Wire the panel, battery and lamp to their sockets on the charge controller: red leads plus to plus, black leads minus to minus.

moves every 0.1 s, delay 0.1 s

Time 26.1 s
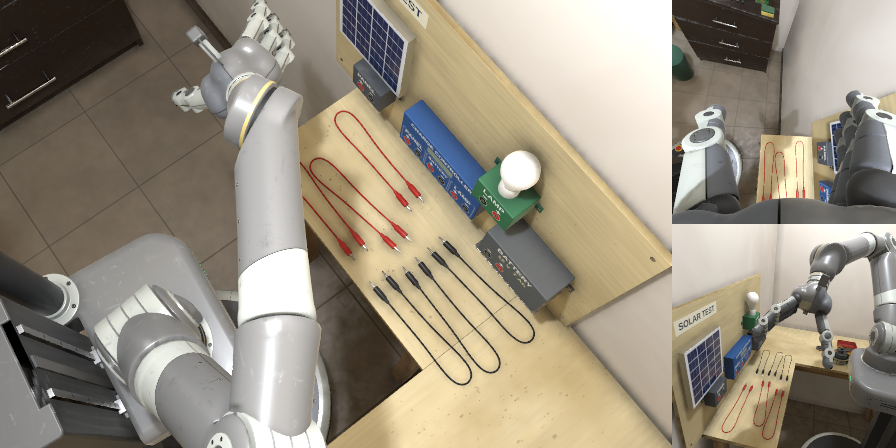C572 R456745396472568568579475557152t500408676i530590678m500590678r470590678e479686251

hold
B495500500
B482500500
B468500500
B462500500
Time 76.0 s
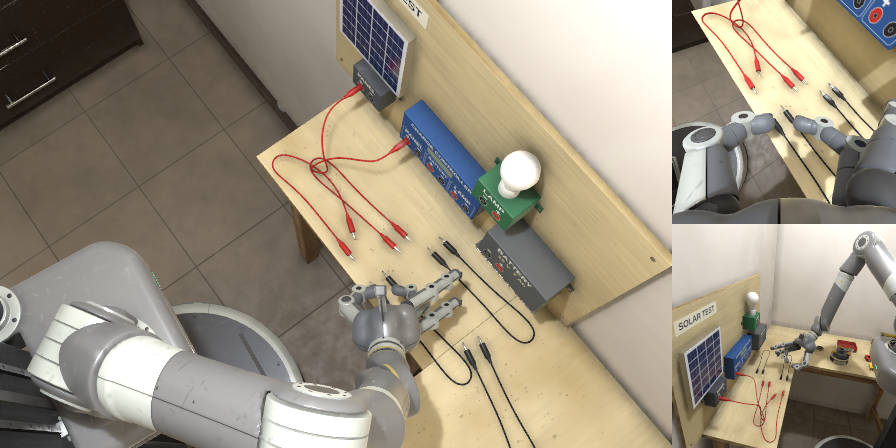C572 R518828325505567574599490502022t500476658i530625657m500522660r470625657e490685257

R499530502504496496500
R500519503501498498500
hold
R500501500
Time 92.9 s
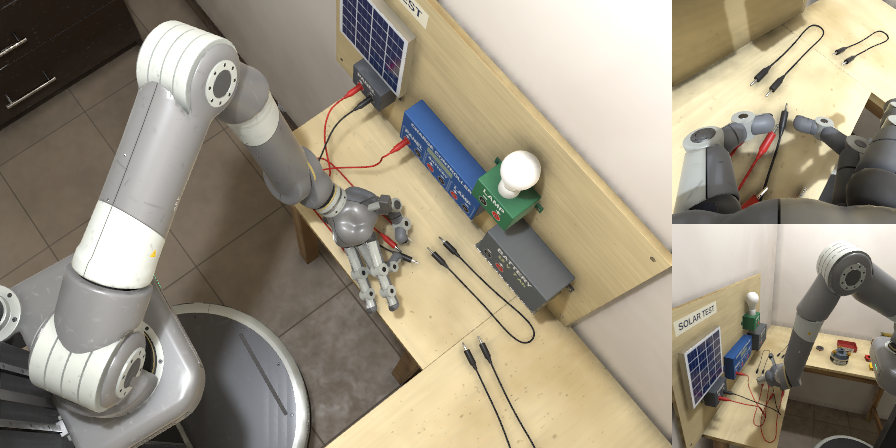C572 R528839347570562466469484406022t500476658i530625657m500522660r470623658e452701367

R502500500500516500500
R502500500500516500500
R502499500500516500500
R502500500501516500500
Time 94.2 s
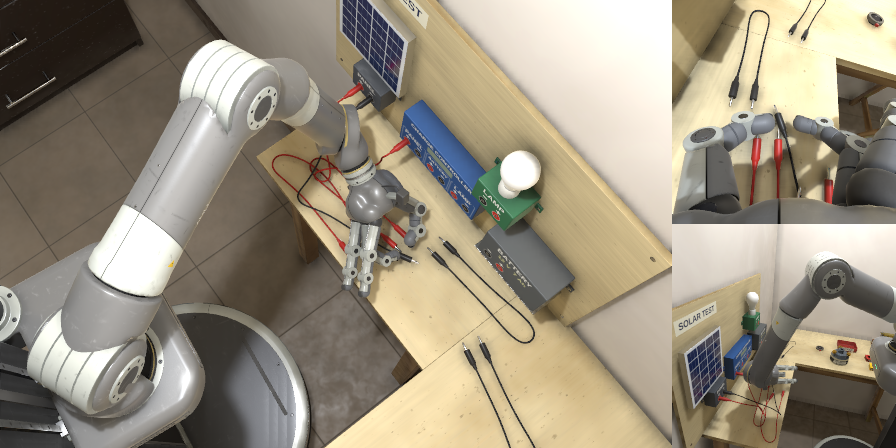C572 R529839346546562437428484433022t500476658i530625657m500522660r470623658e464707363

R501504498500502500500
R501505498
R501505498
R501505498
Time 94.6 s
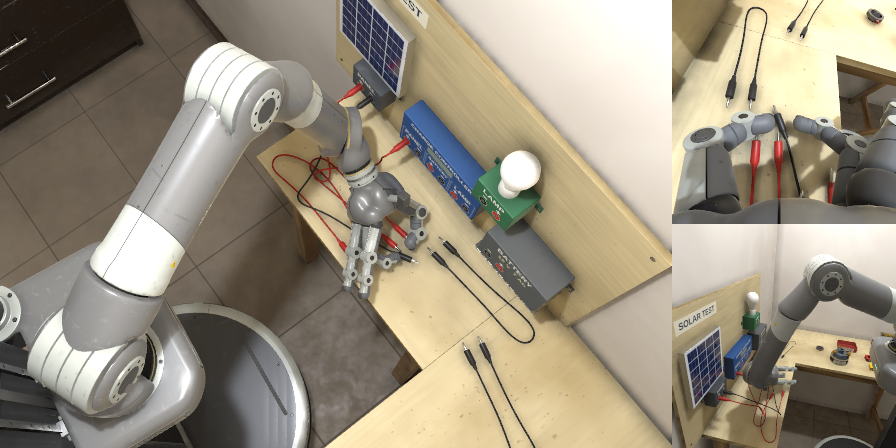C572 R529841346545562436427484434022t500476658i530625657m500522660r470623658e465709363

R500505498
R500506498
R500505498
R501505498
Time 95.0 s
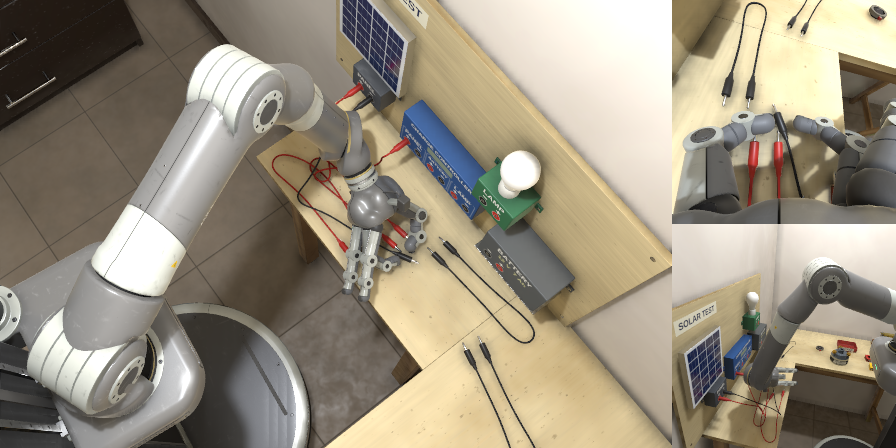C572 R529844345544562436427484434022t500476658i530625657m500522660r470623658e466710364

R501504498
R501503499
R500502500
hold
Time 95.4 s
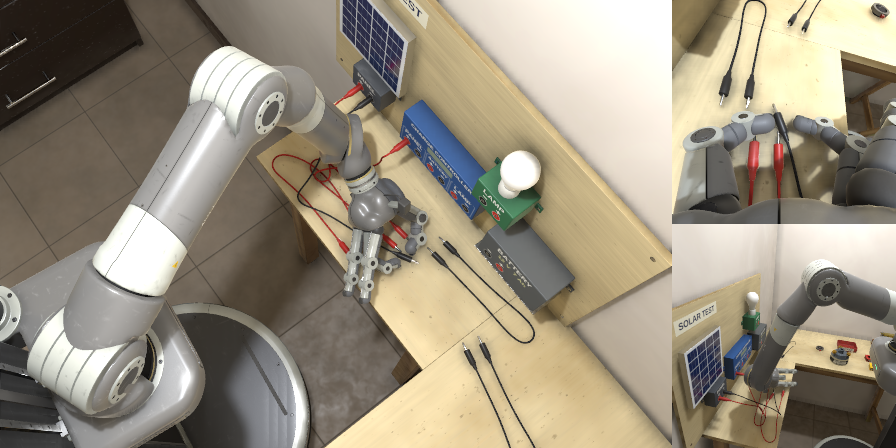C572 R530845344545562436427484434022t500476658i530625657m500522660r470623658e466712364

hold
hold
R499503499500498500500t500505500m500494500
R498504499500495500500
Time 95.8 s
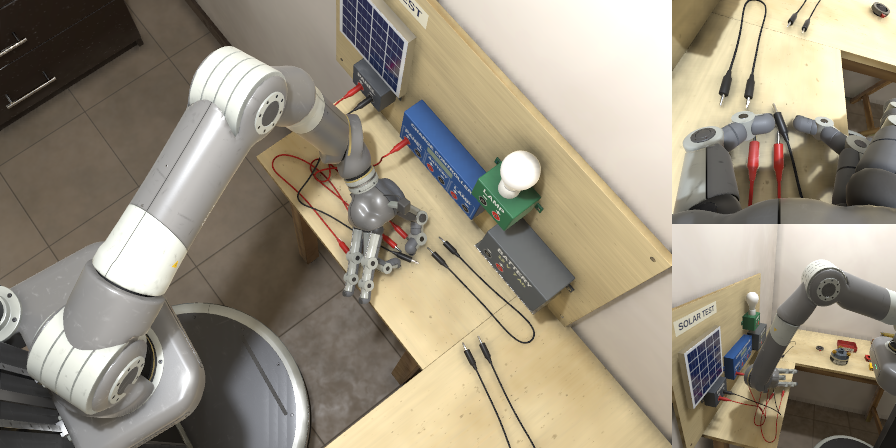C572 R530845344545562436427485434021t500477658i530625657m500521660r470623658e466712364

R497504499500494501500m500494499
R497504499499494501500t500504500m500494499
R497504500499494501500m500495500
R497504500499494501500t500504500m500495500
